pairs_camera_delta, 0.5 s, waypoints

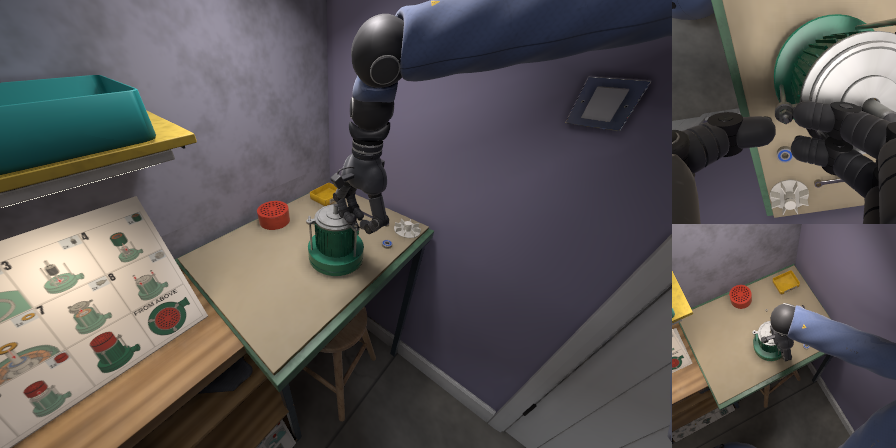R 56 0 627, -3 78 62, -58 -52 63, 12, tips 0 -18 158, 15 16 160, -15 17 160. Base. Head -8 36. Camera 534, 0 -80 -59

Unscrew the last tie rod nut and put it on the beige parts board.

position x=+0 y=+0 z=+1 rotation rx=-0.3 ry=+0.6 rz=+0.9 grip=-8 thumb thumb_x=+0 thumb_y=+5 thumb_z=+0 index index_x=+0 index_y=-5 index_z=+0 middle middle_x=+0 middle_y=-5 middle_z=+0 | base forward=+0 left=+0 turn_left=+0.0 | head pan=+0.1 tilt=+0.0
